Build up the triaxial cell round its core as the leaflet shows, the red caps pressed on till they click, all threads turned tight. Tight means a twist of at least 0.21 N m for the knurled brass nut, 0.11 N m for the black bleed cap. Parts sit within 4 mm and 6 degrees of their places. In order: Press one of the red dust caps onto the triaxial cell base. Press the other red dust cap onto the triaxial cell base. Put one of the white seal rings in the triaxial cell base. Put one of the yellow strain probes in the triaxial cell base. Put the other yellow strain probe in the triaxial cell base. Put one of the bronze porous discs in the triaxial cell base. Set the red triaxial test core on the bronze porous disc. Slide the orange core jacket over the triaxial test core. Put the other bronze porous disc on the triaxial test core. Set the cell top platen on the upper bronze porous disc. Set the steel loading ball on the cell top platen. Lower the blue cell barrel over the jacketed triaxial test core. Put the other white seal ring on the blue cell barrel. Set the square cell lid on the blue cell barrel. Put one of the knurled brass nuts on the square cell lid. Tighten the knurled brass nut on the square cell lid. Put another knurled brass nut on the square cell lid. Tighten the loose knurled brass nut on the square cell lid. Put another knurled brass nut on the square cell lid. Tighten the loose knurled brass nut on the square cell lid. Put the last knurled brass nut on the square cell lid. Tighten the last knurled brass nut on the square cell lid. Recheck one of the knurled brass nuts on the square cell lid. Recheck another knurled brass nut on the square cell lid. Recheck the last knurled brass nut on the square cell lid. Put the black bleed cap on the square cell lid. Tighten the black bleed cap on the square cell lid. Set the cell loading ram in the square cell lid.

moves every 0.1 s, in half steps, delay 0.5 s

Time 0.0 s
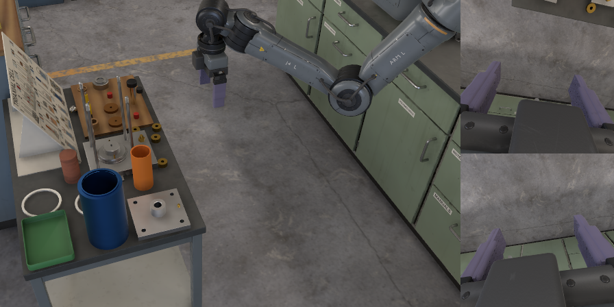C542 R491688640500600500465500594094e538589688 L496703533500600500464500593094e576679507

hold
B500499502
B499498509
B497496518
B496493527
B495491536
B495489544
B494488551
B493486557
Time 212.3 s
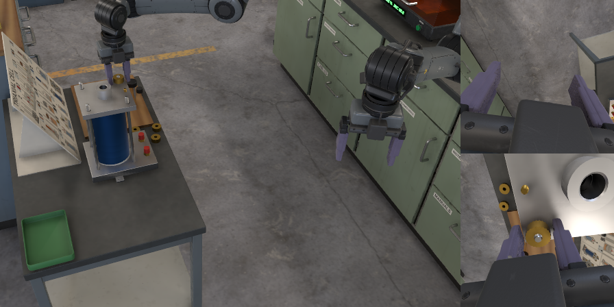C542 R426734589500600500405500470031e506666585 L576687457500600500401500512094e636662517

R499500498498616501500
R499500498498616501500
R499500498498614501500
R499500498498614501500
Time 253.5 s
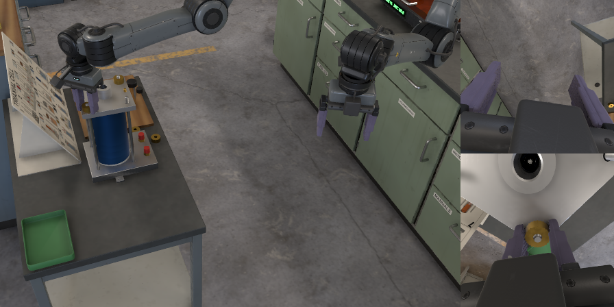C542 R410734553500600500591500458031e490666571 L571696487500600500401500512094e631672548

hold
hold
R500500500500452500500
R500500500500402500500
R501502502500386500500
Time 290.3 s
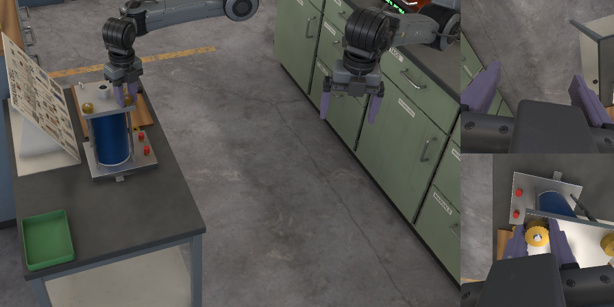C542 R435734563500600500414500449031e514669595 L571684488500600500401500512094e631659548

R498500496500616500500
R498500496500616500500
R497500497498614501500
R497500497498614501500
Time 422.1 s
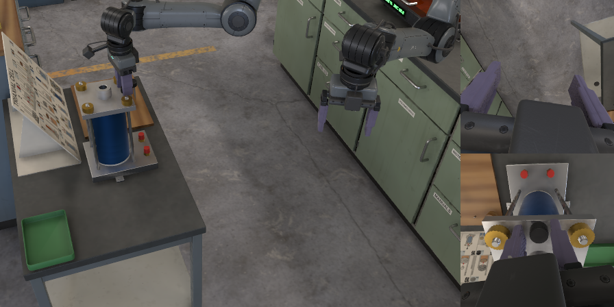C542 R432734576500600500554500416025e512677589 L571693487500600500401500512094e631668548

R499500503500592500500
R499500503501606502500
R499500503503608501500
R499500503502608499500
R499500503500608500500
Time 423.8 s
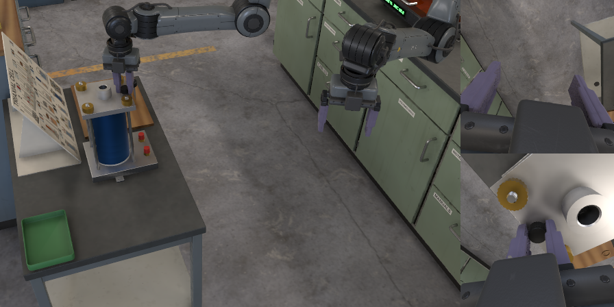C542 R432734576500600500401500512024e521679594 L571693487500600500401500512094e631668548

hold
hold
hold
hold
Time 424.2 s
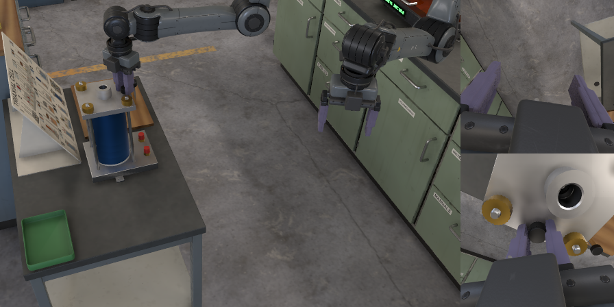C542 R432734576500600500419501559024e521679595 L571693487500600500401500512094e631668548

R497500499500512500500
R497500499501528502500
R497500499501534502500
R498500501500534500500
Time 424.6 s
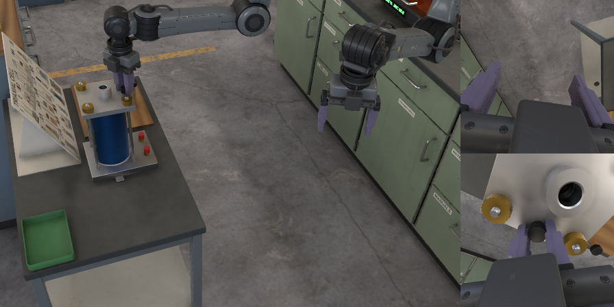C542 R432734576500600500414500551024e521679595 L571693487500600500401500512094e631668548

R498500501500530500500
R498500501500524500500
R498500501500514500500
hold
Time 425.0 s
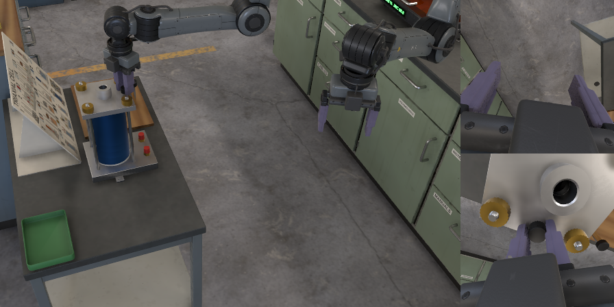C542 R432734576500600500423500564024e521679595 L571693487500600500401500512094e631668548

hold
R498500501501502502510
hold
hold
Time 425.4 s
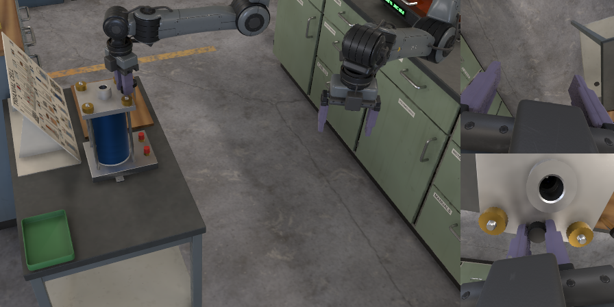C542 R432734576500600500434500575024e520679595 L571693487500600500401500512094e631668548

hold
hold
hold
R501488502500498500500
R499464509500494500500
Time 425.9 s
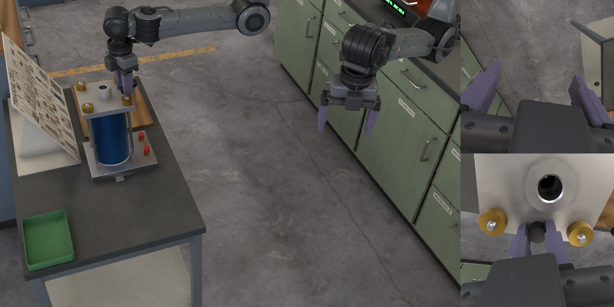C542 R432734576500600500435500576024e520679595 L571693487500600500401500512094e631668548

R493458529500482500504
R487468560500468500500
R486490584499456498512
R489518596499444498500
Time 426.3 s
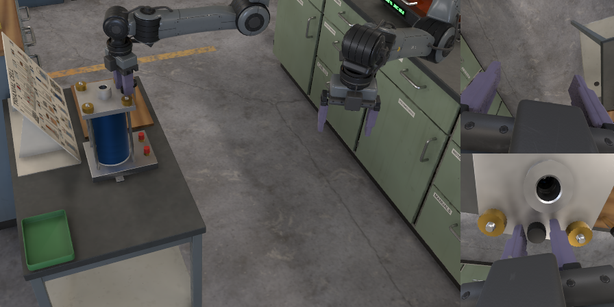C542 R432733576500600500435500576033e520679596 L571693487500600500401500512094e631668548

R492538597500436500512
R492546593501434502500
R491546591501434502500
R491546591502434499500
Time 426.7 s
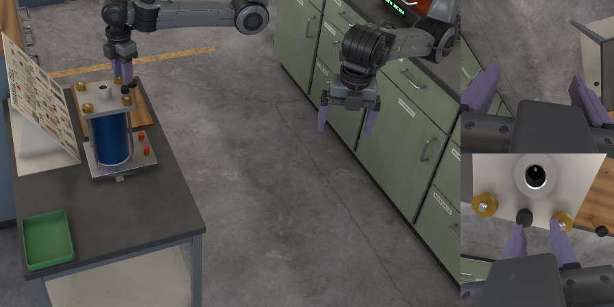C542 R430726586499600500422500563034e520679597 L571693487500600500401500512094e631668548

R492548593502434499500
R491550595501436502500
R491550591501442502500
R493546586500450500500
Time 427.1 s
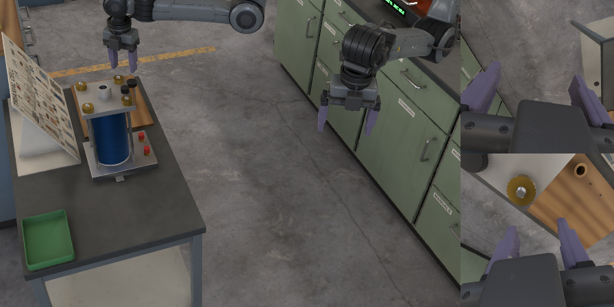C542 R428734607500600500402500519052e517679599 L571693487500600500401500512094e631668548

R493536570500464500500
R495526550501480502500
R499516529501492502500
R500506511500498500500
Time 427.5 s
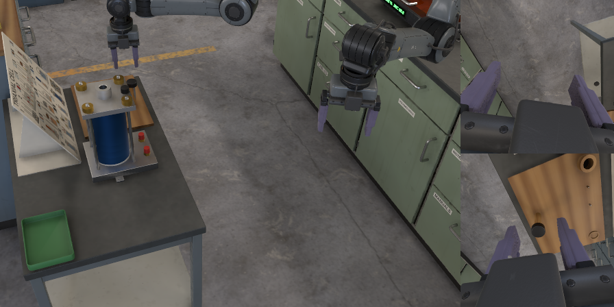C542 R426746627500600500405500470052e510676610 L571693487500600500401500512094e631668548

hold
hold
hold
hold
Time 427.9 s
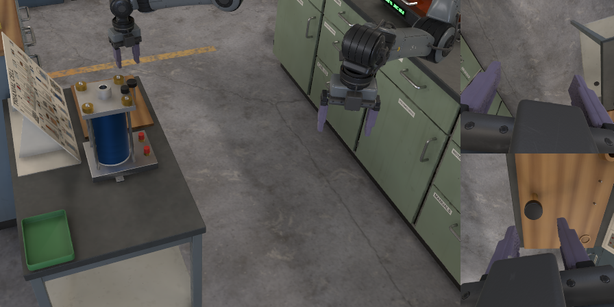C542 R424753641500600500414500448052e506672619 L571693487500600500401500512094e631668548

R500502500
R500510500e502512495 L500510500e500510500
R501526502e502530495 L500526500e500528500
R502538499e501542497 L500540500e500540500
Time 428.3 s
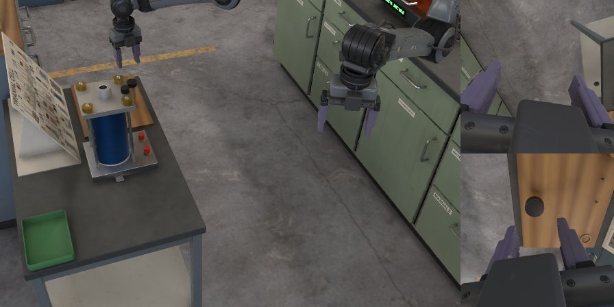C542 R424753642500600500415500448052e505672619 L571693487500600500401500512094e631668548

R500540500e502542499 L500540500e500540500
R498530501e500532500 L500530500e500532500
R500514500e500516500 Le500516500
L500502500
hold
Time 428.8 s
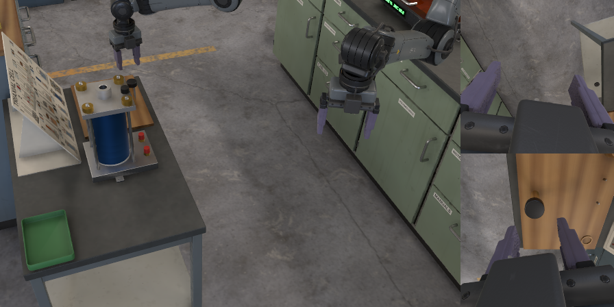C542 R424758642500600500415500448052e506678619 L571697487500600500401500512094e631673548

hold
hold
R502522499
R504542498498502501500
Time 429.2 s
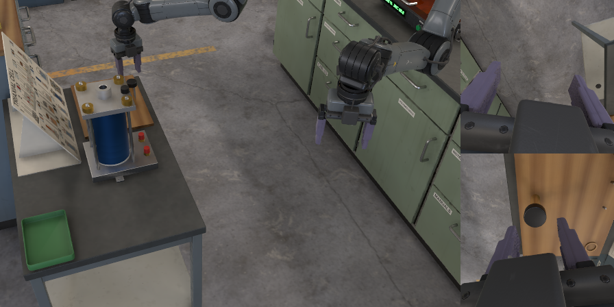C542 R424763642500600500415500448052e506682619 L571702487500600500401500512094e631678548

R504546500
R503542501501502502474
R502536499
R502528499500500500500
